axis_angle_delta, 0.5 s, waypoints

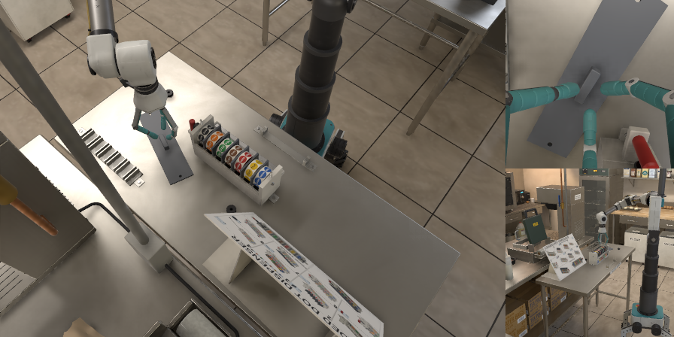R 496 -306 58, 0 0 -100, -79 61 0, 28, tips 0 -20 199, 18 10 199, -18 10 200. Base. Camera 964 184 998, -44 -19 -88, -42 91 1

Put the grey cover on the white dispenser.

position: 0.1 -0.1 -4.1; rotation: -0.42 -0.90 -0.09 0.1; gripper: 2.8; thumb: 0.0 0.0 0.0; index: -0.1 0.0 0.0; middle: 0.0 0.0 0.0
base: 0.0 0.0 0.0
